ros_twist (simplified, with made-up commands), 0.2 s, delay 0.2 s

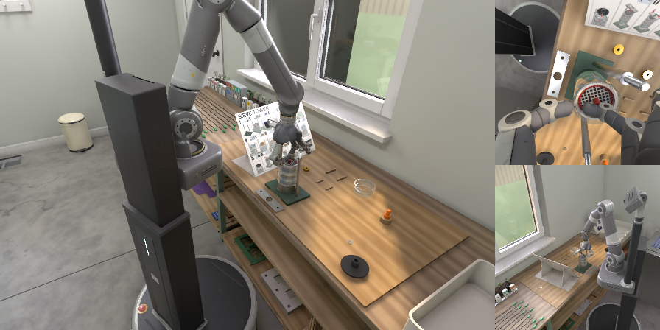R 367 -211 171, -1 0 -100, 100 -7 -1, 14, tips 0 -20 158, 30 124 157, 0 18 160, -30 124 157. Base. Camera -479 -742 780, 64 55 -53, 65 -76 0

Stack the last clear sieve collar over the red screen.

twist: {linear: {x: 0.078, y: -0.082, z: 0.177}, angular: {x: 0.00, y: 0.00, z: 0.00}}
gripper: {position: 0.053}
thumb: {thumb_x: 0.000, thumb_y: -0.061, thumb_z: 0.037}
index: {index_x: 0.000, index_y: 0.000, index_z: 0.000}
middle: {middle_x: 0.000, middle_y: 0.083, middle_z: 0.060}
ring: {ring_x: 0.000, ring_y: 0.000, ring_z: 0.000}
cmd_vel: {linear: {x: 0.000, y: 0.000}, angular: {z: 0.00}}
